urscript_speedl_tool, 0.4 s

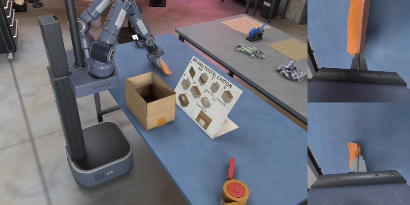R 51 1005 1741, 36 92 15, -85 39 -36, 2. L -21 1006 1927, 36 92 15, -85 39 -35, 2. Base. Camera 1083, 0 61 79, 100 -1 0

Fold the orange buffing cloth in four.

speedl(in_tool([-0.001, 0.065, 0.022, 0.20, -0.01, 0.00]), a=5) # right
rq_move(247) # right
speedl(in_tool([0.000, 0.064, 0.022, 0.22, -0.01, 0.00]), a=5) # left
rq_move(246) # left
set_base([0.000, 0.000, 0.000])
